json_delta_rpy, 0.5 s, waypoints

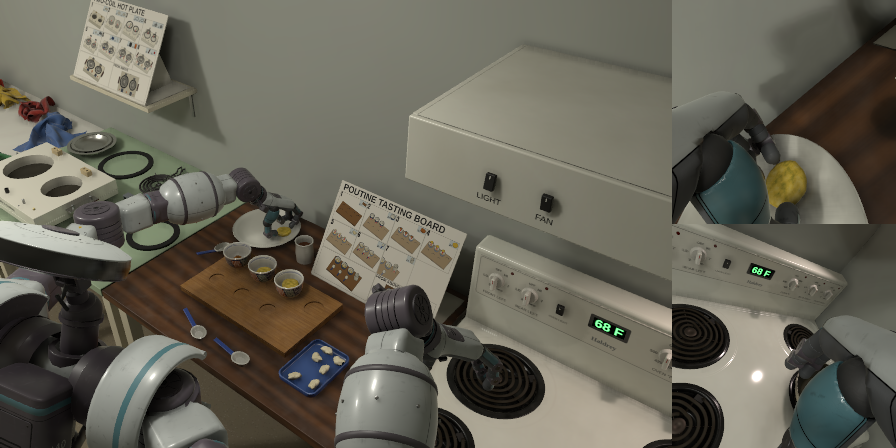R 341 -639 327, -1 0 -100, 63 -78 0, 119, tips 21 -14 152, 30 130 154, 6 130 155. L 1015 89 8, 1 1 -100, -91 42 -1, 29, tips 24 -24 133, 25 -92 135, 8 -55 93. Camera -456 -780 1248, 74 34 -58, 41 -91 -1

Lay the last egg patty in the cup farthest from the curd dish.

{"right": {"position": {"x": 0.2, "y": 0.0, "z": 0.0}, "thumb": {"thumb_x": -0.1, "thumb_y": 0.1, "thumb_z": 0.0}}, "left": {"position": {"x": -0.1, "y": -0.1, "z": -0.5}, "rotation": {"roll": 0.0, "pitch": 0.1, "yaw": 0.0}, "grip": 0.18, "thumb": {"thumb_x": 0.1, "thumb_y": -4.7, "thumb_z": -0.4}, "index": {"index_x": 0.5, "index_y": 6.7, "index_z": 0.0}, "middle": {"middle_x": 0.5, "middle_y": 0.0, "middle_z": -2.5}}}
